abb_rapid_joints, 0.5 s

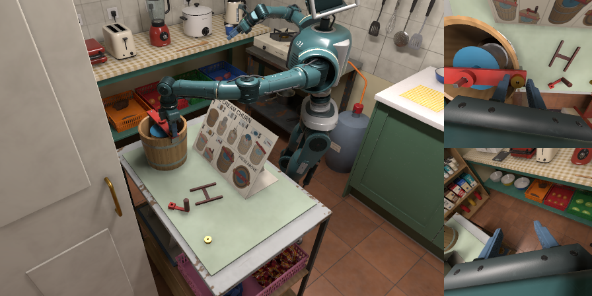R joints 84 72 -68 131 -123 77 60, 485 -272 1202, 77 0 -64, 0 -100 0, 65. L joints 91 42 -96 43 -86 88 -142, 591 439 1051, 0 -1 -100, -61 79 0, 35. Torso joints 491. Base. Camera 170 1417 1835, 16 -75 -64, -98 -21 0
T_ROB_R: MoveAbsJ [84.2,71.5,-67.9,131.4,-123.4,77.4,60.4], vmax, fine, tool0;
T_ROB_R: g_MoveTo 65.3;
T_ROB_L: MoveAbsJ [91.4,42.3,-95.6,43.1,-85.6,87.9,-141.7], vmax, fine, tool0;
T_ROB_L: g_MoveTo 35.0;
Set_torso [490.6];
Set_base [0.0,0.0,0.0];

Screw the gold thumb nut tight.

T_ROB_L: MoveAbsJ [91.2,42.8,-95.2,43.9,-85.8,87.5,-78.0], vmax, fine, tool0;
